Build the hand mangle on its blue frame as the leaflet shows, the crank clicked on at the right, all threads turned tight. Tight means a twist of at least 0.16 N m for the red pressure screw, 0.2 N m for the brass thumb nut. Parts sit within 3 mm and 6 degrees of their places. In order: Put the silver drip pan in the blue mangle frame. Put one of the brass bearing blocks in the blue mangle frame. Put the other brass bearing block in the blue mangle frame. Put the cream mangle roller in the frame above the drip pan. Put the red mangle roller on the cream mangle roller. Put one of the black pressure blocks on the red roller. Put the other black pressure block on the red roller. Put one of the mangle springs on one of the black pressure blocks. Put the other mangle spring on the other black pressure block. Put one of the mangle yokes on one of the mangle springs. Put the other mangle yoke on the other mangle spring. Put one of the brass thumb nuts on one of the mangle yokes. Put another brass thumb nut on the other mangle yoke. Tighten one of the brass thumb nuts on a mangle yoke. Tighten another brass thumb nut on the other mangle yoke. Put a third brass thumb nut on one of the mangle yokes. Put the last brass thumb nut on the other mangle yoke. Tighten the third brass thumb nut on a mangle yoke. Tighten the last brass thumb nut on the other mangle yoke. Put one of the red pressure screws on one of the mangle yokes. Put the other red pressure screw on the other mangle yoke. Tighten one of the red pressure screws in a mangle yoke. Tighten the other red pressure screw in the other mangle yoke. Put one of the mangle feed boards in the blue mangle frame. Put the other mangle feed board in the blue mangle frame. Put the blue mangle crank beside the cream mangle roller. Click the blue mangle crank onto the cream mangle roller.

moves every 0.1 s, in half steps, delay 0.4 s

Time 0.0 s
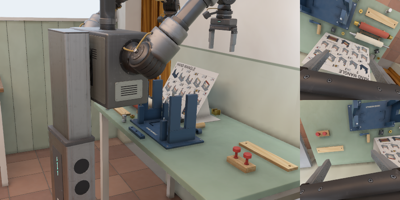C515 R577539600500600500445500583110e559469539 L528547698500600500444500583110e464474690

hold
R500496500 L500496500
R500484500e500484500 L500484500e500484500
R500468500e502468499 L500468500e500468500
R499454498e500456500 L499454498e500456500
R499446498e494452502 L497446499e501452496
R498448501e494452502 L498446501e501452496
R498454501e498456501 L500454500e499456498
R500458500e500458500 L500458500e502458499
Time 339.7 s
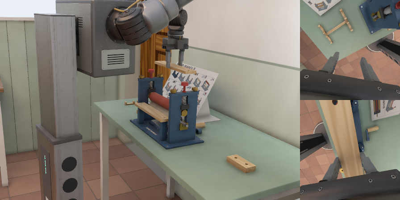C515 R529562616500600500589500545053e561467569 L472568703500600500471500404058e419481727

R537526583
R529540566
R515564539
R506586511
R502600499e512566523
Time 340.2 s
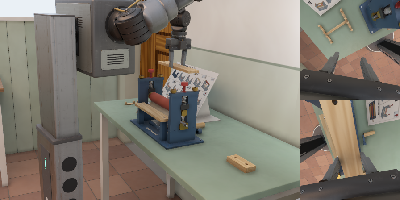C515 R536566632499600499589501545053e558472579 L472568703500600500471500404058e420481727

R499608498e510572524
R499610498e508576523
R500610500e505578521
R498598501
R499582498
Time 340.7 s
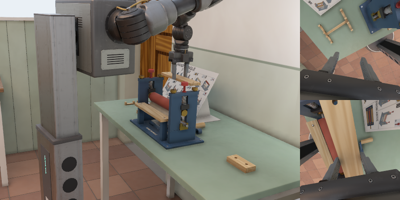C515 R538588637499600500589501545053e559488588 L472568702500600500471500404058e419482727

R499556498
R499532498
R500520500
R499520498
R500518500
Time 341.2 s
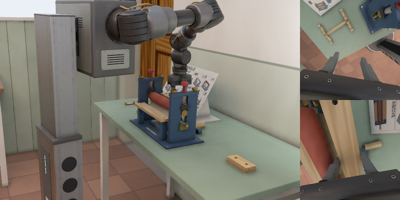C515 R538612637500600500589501545053e559506592 L472568703500600500471500404058e419482727

R500516500502500499500
R500510500
hold
hold
hold
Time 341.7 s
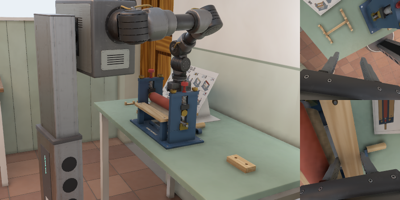C515 R538617637500600500589500545053e559510593 L472568703500600500471500404058e419482727

R502502499500500500510
R502500499500500500505
hold
hold
hold
hold
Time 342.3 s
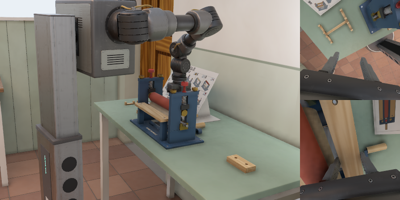C515 R538618637500600500589500545057e559510593 L472568703500600500471500404058e419482727

hold
hold
R500498500
hold
hold
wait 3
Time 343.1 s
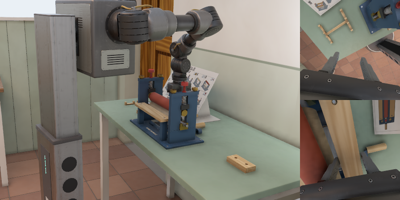C515 R538617637500600500589500545058e559510593 L472568703500600500471500404058e419482727

R499502498
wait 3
R502482499500502500500
R507462502500506500500
R516450503500520500500
R527450504500538500486
R542466507500562500500
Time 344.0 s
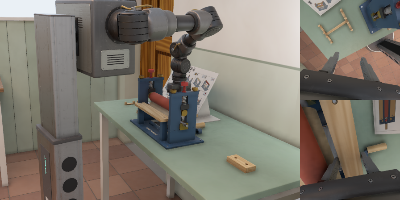C515 R538617637500600500589500545058e559509593 L472568703500600500471500404058e419482727

R556488508500582500500
R565508510498594501500
R567524511500598500500
R567554511500598500500
R565582510500596500500
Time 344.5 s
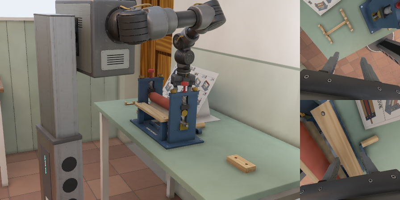C515 R545607638500600500599500511044e563505588 L472568703500600500471500404058e419482727

R558598508500586500500
R547598507501570497500
R530574507501544497500
R516546503501524497500
R505518502
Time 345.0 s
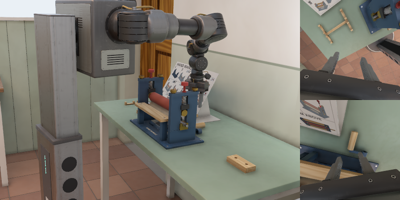C515 R564623641499600500566500425044e563523588 L472568703500600500471500404058e419482727

R500506500500502500500
hold
hold
R496506506
R491516510500498500500
